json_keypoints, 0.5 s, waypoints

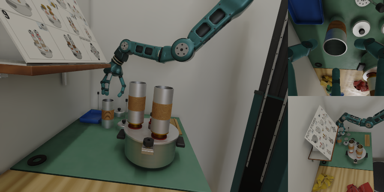R 611 -154 175, 8 25 -97, -84 53 7, 79, tips 0 -48 153, 42 24 152, -41 24 152. Base. Camera 422 569 341, 2 -97 -22, -100 -4 7
{"arm": {"points": [602.3, -183.6, 291.3, 653.3, -180.4, 171.9, 569.5, -127.6, 178.9], "thumb": [0.0, -48.0, 152.7], "index": [41.6, 24.0, 152.2], "middle": [-41.5, 23.9, 152.3]}, "base": [0.0, 0.0, 0.000]}

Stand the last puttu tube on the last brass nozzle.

{"arm": {"points": [606.7, -169.6, 237.6, 659.2, -167.5, 118.7, 575.1, -114.4, 124.3], "thumb": [0.0, -48.2, 152.7], "index": [42.0, 23.9, 152.2], "middle": [-41.5, 24.6, 152.3]}}
